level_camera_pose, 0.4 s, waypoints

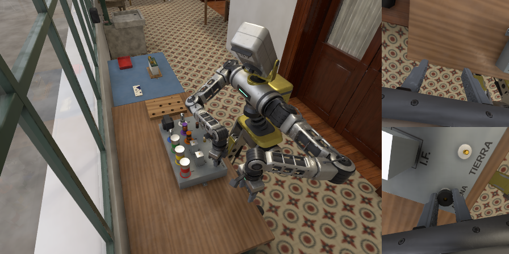R 120 937 727, 0 100 0, 59 0 81, 25. L 206 813 480, 0 100 0, -33 0 95, 60. Base. Camera 1020, -1 69 73, 100 2 0
R530734432500600500559500581025 L552703370500600500467500595060 B500500500

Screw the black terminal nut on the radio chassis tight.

R530734432500600500559500581037
